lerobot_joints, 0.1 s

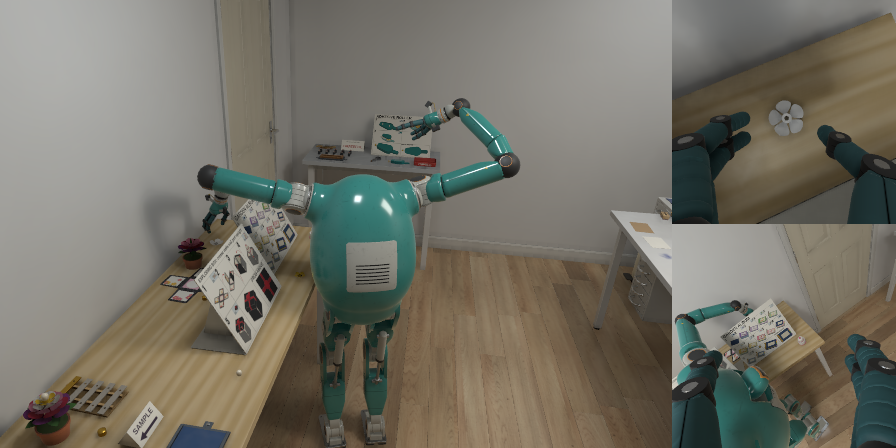R joints 94 132 -38 120 -13 66 -92, 273 -234 554, 43 76 -50, 66 -64 -40, 126, tips 0 -75 146, 12 74 147, -12 74 147. L joints 64 105 -76 102 -100 52 -22, 426 585 101, 27 24 -93, 71 -70 3, 70, tips 0 44 146, 12 -43 147, -12 -43 147. Torso joints 469. Base. Camera -1696 351 1068, 90 -13 -42, -14 -99 1
{"right_j1.pos": 93.8, "right_j2.pos": 131.7, "right_j3.pos": -37.6, "right_j4.pos": 119.9, "right_j5.pos": -13.2, "right_j6.pos": 65.6, "right_j7.pos": -91.8, "right_grip.pos": 100, "right_thumb_x.pos": 0.0, "right_thumb_y.pos": -74.9, "right_thumb_z.pos": 145.6, "right_index_x.pos": 11.5, "right_index_y.pos": 73.7, "right_index_z.pos": 146.7, "right_middle_x.pos": -11.5, "right_middle_y.pos": 73.7, "right_middle_z.pos": 146.7, "left_j1.pos": 64.5, "left_j2.pos": 105.4, "left_j3.pos": -76.4, "left_j4.pos": 101.9, "left_j5.pos": -99.8, "left_j6.pos": 51.8, "left_j7.pos": -22.1, "left_grip.pos": 56, "left_thumb_x.pos": 0.0, "left_thumb_y.pos": 44.2, "left_thumb_z.pos": 145.7, "left_index_x.pos": 11.5, "left_index_y.pos": -43.1, "left_index_z.pos": 146.8, "left_middle_x.pos": -11.5, "left_middle_y.pos": -43.2, "left_middle_z.pos": 146.6, "t1.pos": 468.9, "forward.pos": 0.0, "left.pos": 0.0, "turn_left.pos": 0.0}

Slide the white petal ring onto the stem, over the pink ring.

{"right_j1.pos": 93.8, "right_j2.pos": 131.7, "right_j3.pos": -37.6, "right_j4.pos": 119.9, "right_j5.pos": -13.2, "right_j6.pos": 65.6, "right_j7.pos": -91.8, "right_grip.pos": 100, "right_thumb_x.pos": 0.0, "right_thumb_y.pos": -74.9, "right_thumb_z.pos": 145.6, "right_index_x.pos": 11.5, "right_index_y.pos": 73.6, "right_index_z.pos": 146.8, "right_middle_x.pos": -11.5, "right_middle_y.pos": 73.6, "right_middle_z.pos": 146.8, "left_j1.pos": 64.3, "left_j2.pos": 104.6, "left_j3.pos": -76.4, "left_j4.pos": 101.9, "left_j5.pos": -101.4, "left_j6.pos": 51.6, "left_j7.pos": -21.1, "left_grip.pos": 56, "left_thumb_x.pos": 0.0, "left_thumb_y.pos": 44.9, "left_thumb_z.pos": 145.3, "left_index_x.pos": 11.5, "left_index_y.pos": -43.1, "left_index_z.pos": 146.7, "left_middle_x.pos": -11.5, "left_middle_y.pos": -44.2, "left_middle_z.pos": 146.5, "t1.pos": 468.9, "forward.pos": 0.0, "left.pos": 0.0, "turn_left.pos": 0.0}
